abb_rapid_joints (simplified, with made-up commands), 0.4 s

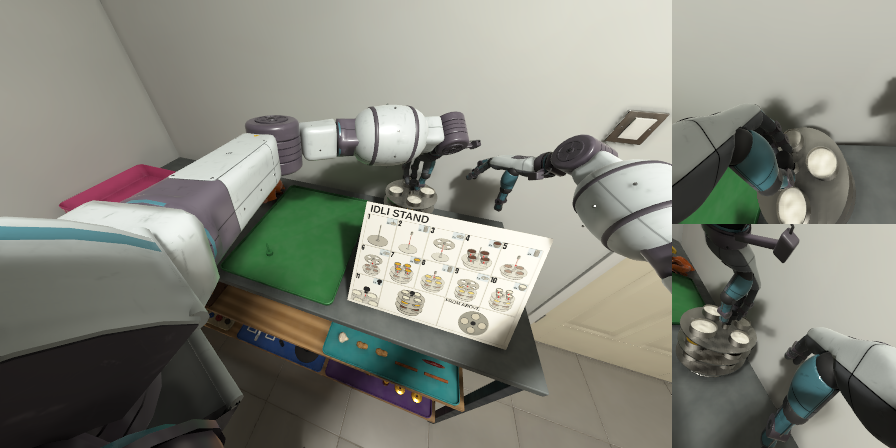R joints 96 11 -68 50 90 -50 -30, 960 103 194, 11 18 -98, 52 83 21, 119, tips 21 -14 152, 30 130 154, 6 130 154. L joints 101 40 -84 81 47 -94 96, 873 313 174, -1 0 -100, -55 -84 0, 26, tips 22 -33 153, 34 -79 154, 8 -79 154. Torso joints 504. Base. Head 42 43. Camera 161 55 628, 54 49 -69, 67 -74 0
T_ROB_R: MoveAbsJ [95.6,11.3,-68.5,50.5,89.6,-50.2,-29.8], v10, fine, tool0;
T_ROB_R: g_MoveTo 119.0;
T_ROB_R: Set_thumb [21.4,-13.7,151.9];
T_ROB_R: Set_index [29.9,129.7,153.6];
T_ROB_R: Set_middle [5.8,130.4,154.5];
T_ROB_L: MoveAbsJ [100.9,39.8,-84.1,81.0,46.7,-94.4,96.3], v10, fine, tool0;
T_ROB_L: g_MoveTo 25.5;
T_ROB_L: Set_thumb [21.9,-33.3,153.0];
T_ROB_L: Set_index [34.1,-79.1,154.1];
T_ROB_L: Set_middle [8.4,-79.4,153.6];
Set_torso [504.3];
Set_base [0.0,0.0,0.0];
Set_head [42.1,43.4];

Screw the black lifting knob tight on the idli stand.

T_ROB_R: MoveAbsJ [95.5,11.2,-68.5,50.2,89.7,-50.2,-30.0], v10, fine, tool0;
T_ROB_R: Set_thumb [21.2,-13.5,151.9];
T_ROB_R: Set_index [30.0,129.5,153.6];
T_ROB_R: Set_middle [5.7,130.2,154.5];
T_ROB_L: MoveAbsJ [100.7,50.1,-84.9,87.3,55.4,-63.4,53.4], v150, fine, tool0;
T_ROB_L: g_MoveTo 10.5;
T_ROB_L: Set_thumb [22.6,-44.8,150.5];
T_ROB_L: Set_index [33.3,-74.4,152.6];
T_ROB_L: Set_middle [8.3,-75.7,152.0];
